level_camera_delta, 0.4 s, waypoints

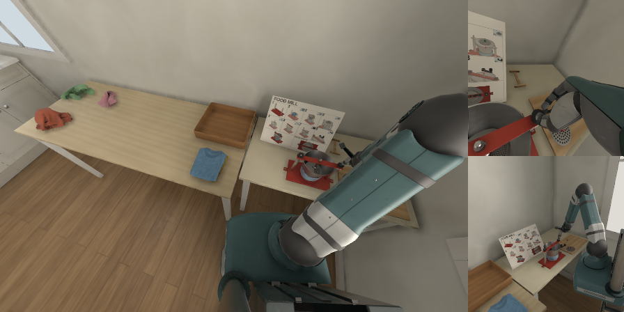R 552 668 402, -10 96 28, 95 0 32, 3, tips 16 34 122, 16 59 122, 6 43 72. Base. Head 2 56. Camera 863, 0 83 55, 100 0 0

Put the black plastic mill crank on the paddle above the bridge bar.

R565515478500512500518t499488503i499512503m500500501 B500500500 E500500
